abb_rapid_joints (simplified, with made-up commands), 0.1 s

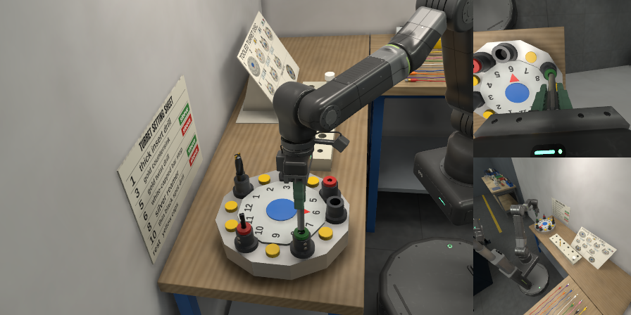R joints -25 37 61 7 74 45, 621 216 219, 7 17 -98, 37 91 18, 19. Torso joints 454. Base. Camera 781 919 895, -5 -80 -60, -98 16 -13
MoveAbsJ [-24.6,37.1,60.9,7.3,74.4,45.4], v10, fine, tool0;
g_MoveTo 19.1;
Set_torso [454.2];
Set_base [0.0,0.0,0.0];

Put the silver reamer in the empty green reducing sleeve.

MoveAbsJ [-24.8,37.0,61.4,7.3,73.3,45.5], v40, fine, tool0;
g_MoveTo 0.1;
Set_base [0.1,0.0,0.0];
